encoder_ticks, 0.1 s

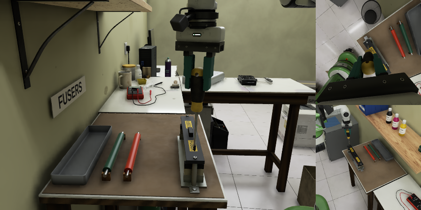R joints -96 84 86 105 -85 -95 102, 649 292 263, 0 0 -100, 93 -36 0, 31. Torso joints 423. Base. Camera 698 876 398, 7 -95 -31, -100 -7 0
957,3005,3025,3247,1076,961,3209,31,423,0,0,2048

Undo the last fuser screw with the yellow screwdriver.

955,3003,3027,3245,1080,964,3235,22,423,0,0,2048
